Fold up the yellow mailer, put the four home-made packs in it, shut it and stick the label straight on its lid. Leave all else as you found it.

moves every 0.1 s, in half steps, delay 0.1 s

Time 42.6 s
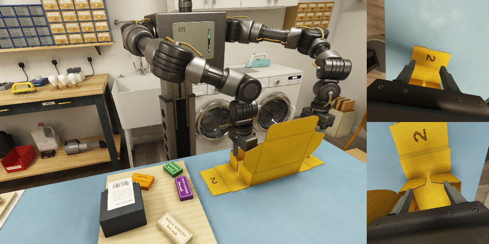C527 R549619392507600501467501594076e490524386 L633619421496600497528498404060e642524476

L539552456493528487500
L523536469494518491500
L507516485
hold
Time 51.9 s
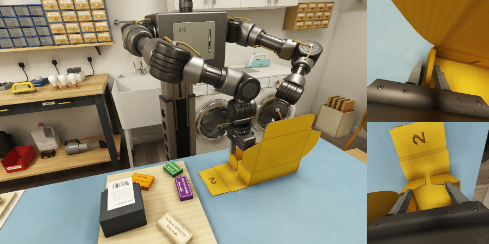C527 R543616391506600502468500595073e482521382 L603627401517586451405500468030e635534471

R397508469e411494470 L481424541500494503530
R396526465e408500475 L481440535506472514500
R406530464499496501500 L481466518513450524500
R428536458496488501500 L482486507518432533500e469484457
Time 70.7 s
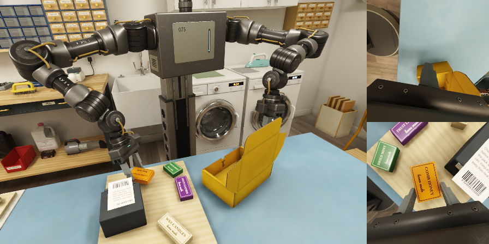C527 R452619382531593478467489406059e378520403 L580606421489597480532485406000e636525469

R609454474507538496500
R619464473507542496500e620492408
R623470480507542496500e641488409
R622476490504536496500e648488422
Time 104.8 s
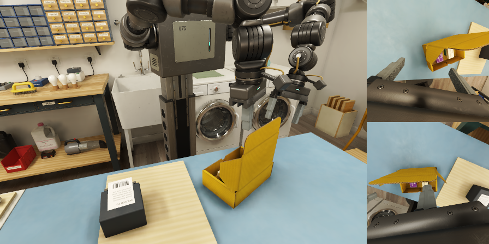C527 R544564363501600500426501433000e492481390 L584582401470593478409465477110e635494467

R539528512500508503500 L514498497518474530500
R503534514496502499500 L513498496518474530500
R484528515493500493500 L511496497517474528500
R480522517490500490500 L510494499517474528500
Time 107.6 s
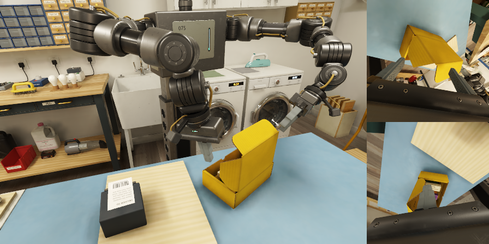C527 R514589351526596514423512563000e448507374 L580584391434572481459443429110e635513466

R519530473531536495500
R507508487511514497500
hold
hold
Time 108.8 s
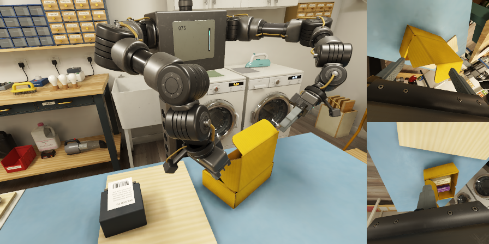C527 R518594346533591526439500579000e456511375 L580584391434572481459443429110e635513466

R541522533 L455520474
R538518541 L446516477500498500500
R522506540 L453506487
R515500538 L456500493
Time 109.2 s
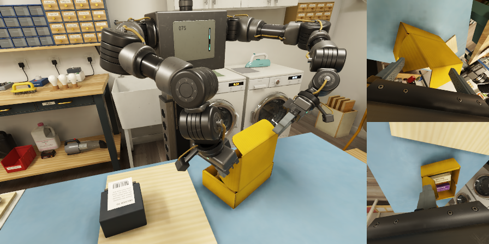C527 R524598354532591527438499579000e457514375 L571588387434572480460443428110e630516461

R518498536 L462498493
R518498527 L472498488
R518500519 L482502487
R510502510 L493508487504494501500
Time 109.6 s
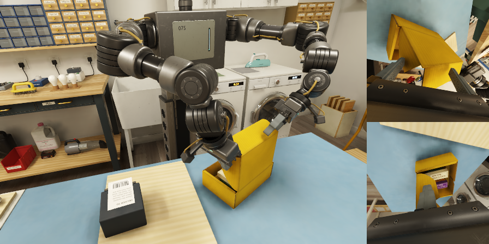C527 R528597359532591526438499579000e456515375 L565587384434572480460443428110e627517457

R501502507 L500516492508488503500
R497502506 L499522501
R494504508 L490524513500498500500
R487512518 L479522527489502494500
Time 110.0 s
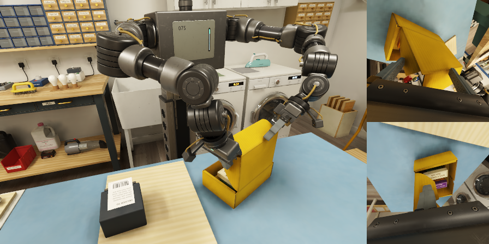C527 R527598361532591526438499579000e455515375 L564591384434572480464445425110e626520457

R479522530 L470522538480504486500
R474530534 L466526545476506481500e524508524
R474534531 L466532545475506480500e515508516
R477540528 L469538542476508481500e510516513
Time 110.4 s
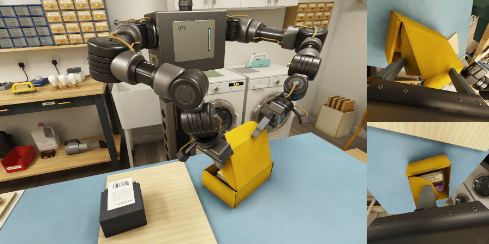C527 R522604367532591526438499579000e448520375 L557595392441575469455438436110e631522462

R476540527500498500540 L471540539482508479500
R456530543490498504540 L473536538502506467500
R433514560479500510540e426494505 L473528538526502455500
R416504571473500512540 L473518532539500448500
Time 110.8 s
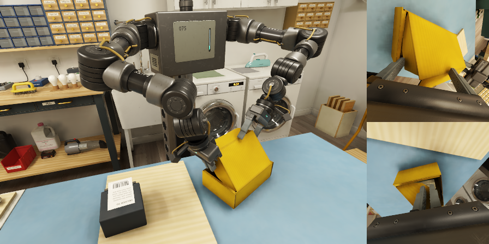C527 R513610376529594520438503578025e437522376 L551602400457586472440449438110e625519456

R415502573473500512540 L481516524543500447500
R433504580477500511500 L513522496537500455500
R457506587484500510500 L546528464526500466500
R496506593491500506500 L561536445514500480500
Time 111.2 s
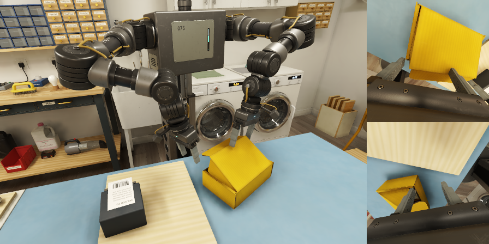C527 R498610393522597503438512577065e428522377 L552606400485599495430486430110e603511441

R533504591497498503500e571512492 L551536447
R563504584e605510490 L530526468
R579504571 L511510489
R580504556
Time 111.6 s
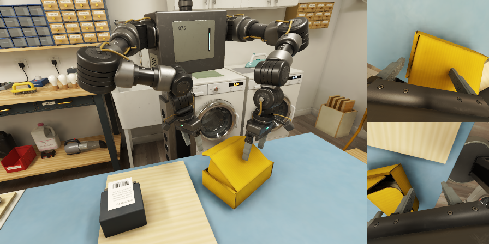C527 R509611410521598502437512577065e447525376 L559611392488599497429490430110e599514439

R572504542
R542504523
hold
R500500500
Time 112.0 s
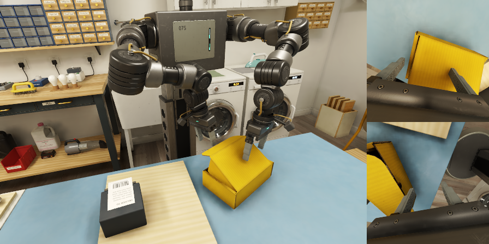C527 R519612416521598502437512577065e460527377 L559611392488599497429490430110e599514439

hold
hold
R510504490 L501502501
R519510482 L501504501
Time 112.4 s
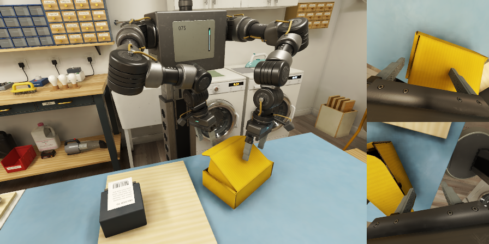C527 R519612415521598502437512577065e460527377 L559611392488599497429490430110e599514439

R521514476
R520518475
R523520472
R526518466 L503504503
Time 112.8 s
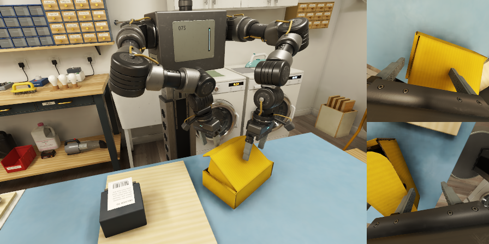C527 R524616410521598502437511577064e460530378 L559610392488599496430489430110e600514439

R527514465
R527508468 L500510506
R517502478 L497516508
L494524511
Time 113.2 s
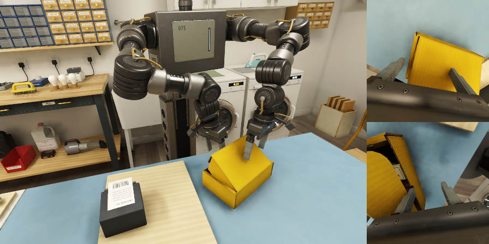C527 R528619405520598503437511577064e462531379 L560610392487599495430487430110e601514440

R503494497 L494530514
R499494501 L493534513
R489492514e499492499 L496530510
R477488528 L499524507
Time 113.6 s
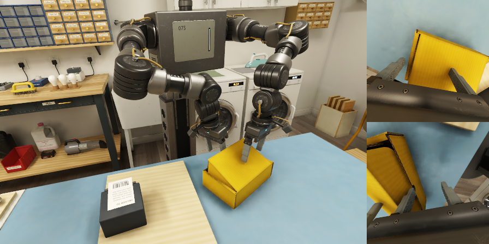C527 R527618406521598502437512577065e462530378 L558615394487599496430488430110e600517440

R470470538 L500524506
R469456539 L500524506
R480466525 L501524504
R487486501497500500460 L503520503
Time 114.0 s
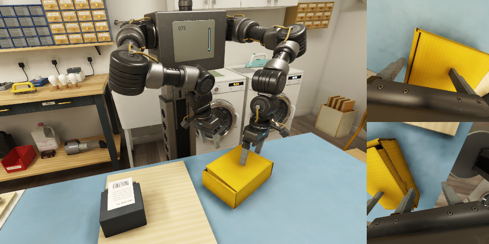C527 R521612413521598502437513577065e460527377 L558619394488599496429489430110e599520439

R473486459482492487500 L501516501
R450474418465484476500 L501504501
R433466398456480467500 L501482501
R430464398455480466500e296514529 L501454501503500497460
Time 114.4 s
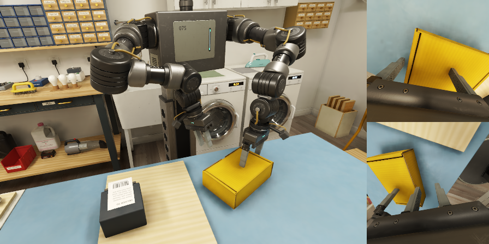C527 R513607399536592485434537565025e438526376 L558619395488599497429489430110e598520440

R430464403455482468500 L500424500501498499460e509440497
R427466412458488471500 L503410503500494500460
R414472424462498476500 L506428506501474504500
R404478440469508480500 L508458511504450510460
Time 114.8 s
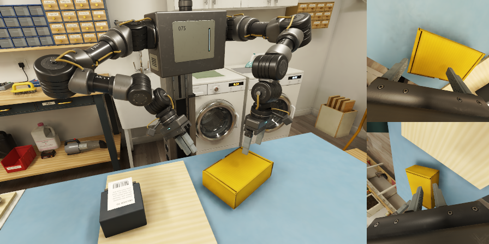C527 R497600381555575464440566545025e397531391 L558603395488599496435489425081e602508440

R394488458476520484500 L513482513506430511460
R387494471482528484500 L515494513507422513460
R379498479486534486500 L515498513506418514472
R376500482487536487500 L514496514504416513500
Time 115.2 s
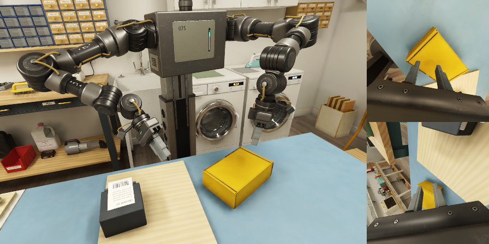C527 R473599373554563444455577545025e374529410 L561600398482598492485489402025e612513446

R384504488489534489500 L514496514504416513500e542520529
R390512493492534491500 L515498513506416514500
R405526503494534494500 L517498514506416514500
R419538515497534497500 L515498513504422513500
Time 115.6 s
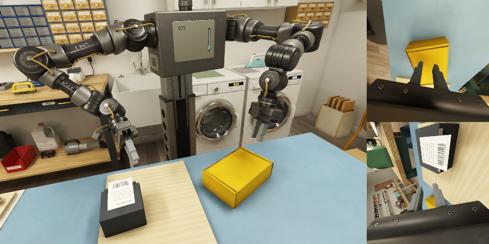C527 R450601372542557429471582549025e367526419 L564600400480597483545493411025e621518452

R426544522499534499500 L511498509503450509500
R432544522500532500500e513544502
R459528515500520500500
R487512504
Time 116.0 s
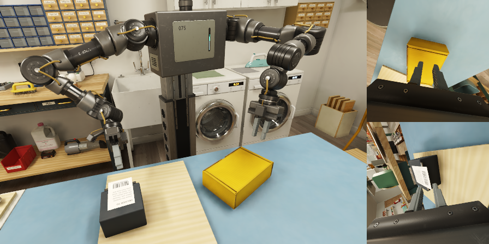C527 R437608376527556422482583553025e368533420 L565599402481596480563496423025e623519455

hold
L500500500500500500500
L500500500
hold
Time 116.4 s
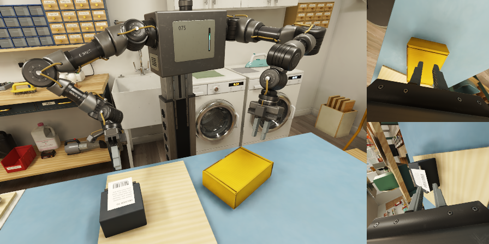C527 R437609376526556422482583553025e369533420 L565599401481596480563496423025e623519454

hold
R501500501 L499500499
hold
hold
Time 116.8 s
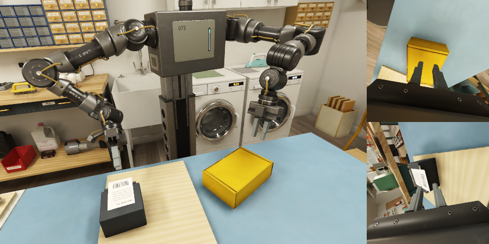C527 R437609376526556422482583553025e369534420 L565599401481596480563496423025e623520454

hold
R506516483
R512528463
R516524453 L500500500
R513512456
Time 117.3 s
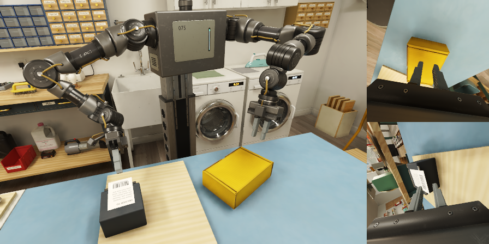C527 R438612371527556422482583553025e371535418 L565599401481596480563496423025e623520454

R510504468
R506500483
R503498494
hold
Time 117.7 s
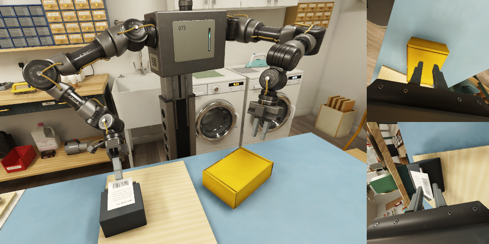C527 R440613365526556422482583553025e372535416 L565599401481596480563496423025e623519454

hold
R500500500500500500475
hold
hold
R501500501
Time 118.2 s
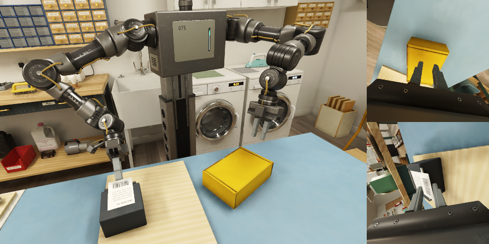C527 R440613365526556422482583553011e372535416 L565599401481596480563496423025e623519454

hold
hold
R500508503
R500492503
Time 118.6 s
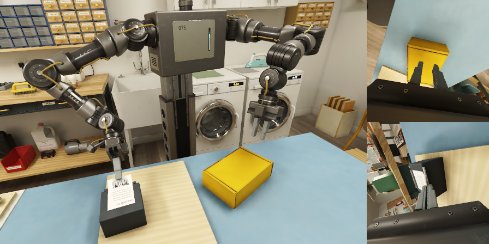C527 R440612365527554420483584552002e372535417 L565599402481596480563496423025e623520454

R503472500
R504456496
R504436487
R506426483
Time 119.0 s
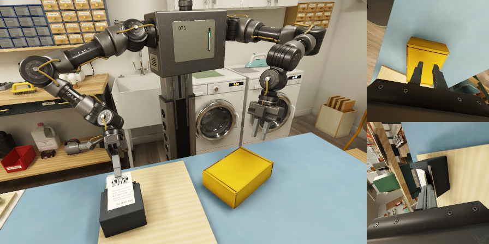C527 R441605363526556421482583553000e369528417 L565599401481596480563496423025e623520454

R511420480500498500500
R523432486500490500500
R535450493501480499500
R551474500500470497500
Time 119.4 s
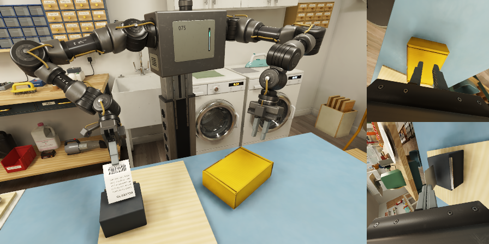C527 R445590360530556423480583552000e365518420 L565599401481596480563496423025e623520454

R562492506500464497500
R568504509500462497500
R569504505500460497500
R568504506499460499500
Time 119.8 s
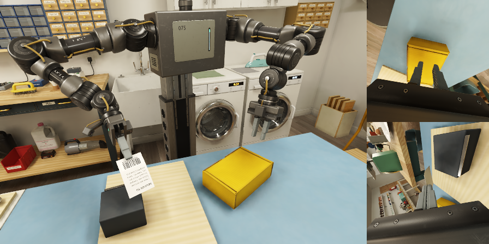C527 R458589361549555433469583546000e367519417 L565599401481596480563496423025e623519454

R568502509499460499500
R566502510500460497500
R565502509500460497500
R565502509500462497500
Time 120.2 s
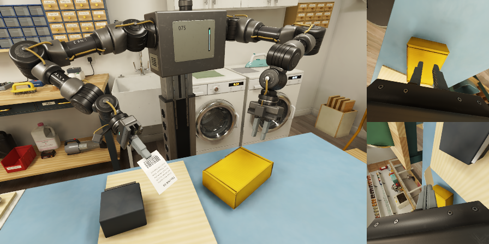C527 R472589363568554450458584534000e371523413 L565599401481596480563496423025e623519454

R565502509500462497500
R564500510499462496500
R564502510500460497500
R564502510500460497500
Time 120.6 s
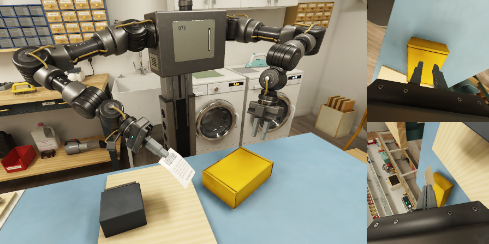C527 R485590365580552470453585521000e378527406 L565599401481596480563496423025e623519454

R564502510500460497500e547516454
R561502510499462499500
R561502510499462499500
R562500512500462497500
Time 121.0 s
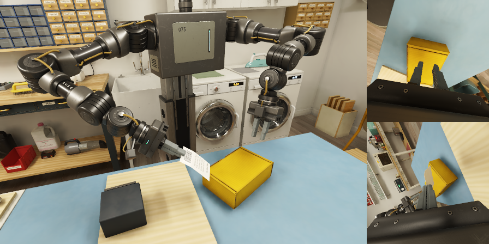C527 R498590367586551494450586507000e388531397 L565599401481596480563496423025e623520454

R559502512500462497500
R561502510499460499500
R559504509499460499500
R561502510500462497500
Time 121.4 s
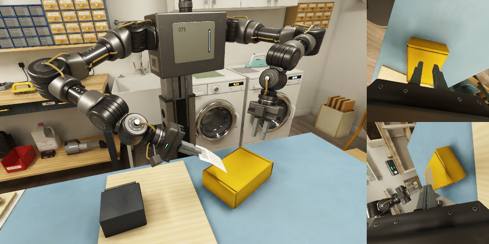C527 R511591370585549519452587492000e403533388 L565599401481596480563496423025e623520454

R558502510500462497500
R556502512499462499500
R556504512499462499500
R558506513499464499500
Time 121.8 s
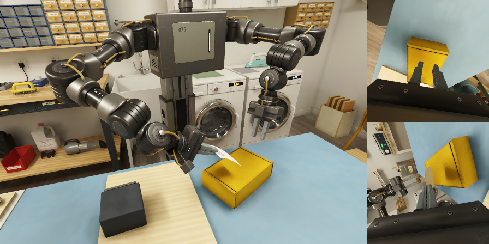C527 R523591372578547542458588479000e423532380 L565599401481596480563496423025e623520454

R558510516499468499500
R559522529499480499500
R558530539500490500500
R538524530
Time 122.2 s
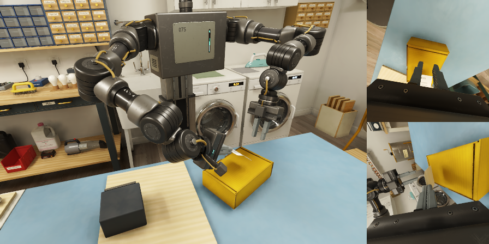C527 R536595377569547556464588471000e441533377 L565599401481596480563496423025e623520454

hold
hold
hold
hold
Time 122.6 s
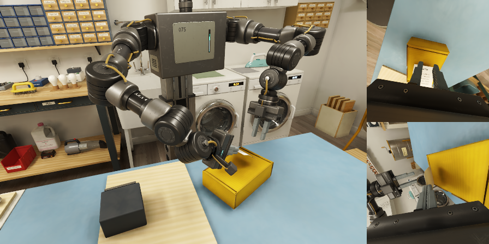C527 R539597380568547556464588471000e443534378 L565599401481596480563496423025e623520454

hold
R499498501
hold
hold
